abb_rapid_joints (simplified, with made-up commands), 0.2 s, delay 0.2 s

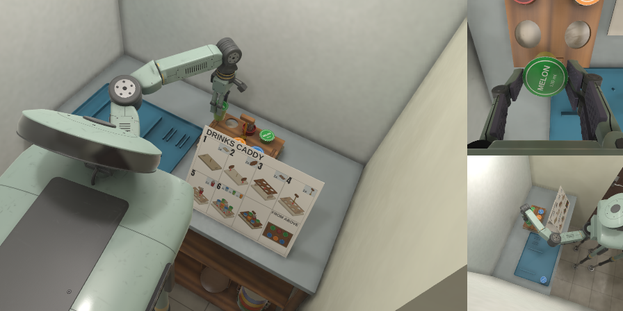R joints -34 111 88 77 70 96 55, 801 -72 168, -1 0 -100, -99 17 1, 58. Torso joints 617. Base. Camera -225 -311 1219, 61 9 -79, 30 -94 13
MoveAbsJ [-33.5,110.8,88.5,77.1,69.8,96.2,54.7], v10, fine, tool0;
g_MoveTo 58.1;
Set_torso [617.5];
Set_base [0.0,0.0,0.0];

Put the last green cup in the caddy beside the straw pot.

MoveAbsJ [-24.6,108.9,91.3,69.1,71.9,95.3,54.6], v200, fine, tool0;
g_MoveTo 56.3;
Set_base [-0.1,0.3,0.0];
